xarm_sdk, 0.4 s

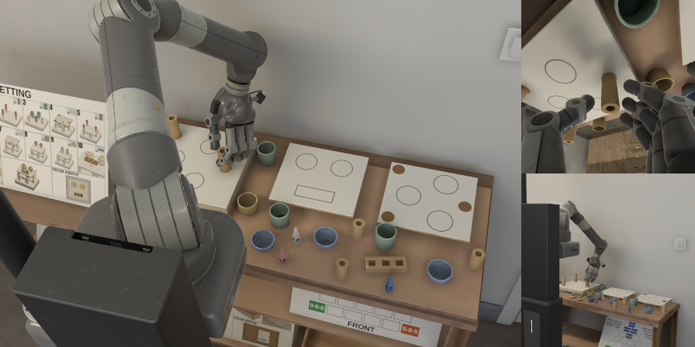R 562 102 127, -35 21 -92, -60 -80 5, 43, tips 0 -34 176, 30 32 178, 0 33 178, -30 32 178. Camera -404 -336 1302, 60 21 -77, 25 -97 -7
arm.set_servo_cartesian([562.1, 102.0, 127.2, 177.0, 23.6, -38.4])
arm.set_gripper_position(240)
arm.move_thumb(0.0, -33.6, 175.8)
arm.move_index(30.3, 31.8, 178.0)
arm.move_middle(0.0, 32.6, 178.3)
arm.move_ring(-30.3, 31.8, 178.0)

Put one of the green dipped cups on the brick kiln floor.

arm.set_servo_cartesian([555.4, 77.5, 182.1, 177.3, 22.9, -38.3])
arm.set_gripper_position(359)
arm.move_thumb(0.0, -44.9, 175.4)
arm.move_index(30.3, 42.6, 178.0)
arm.move_middle(0.0, 42.8, 178.2)
arm.move_ring(-30.3, 42.6, 178.0)
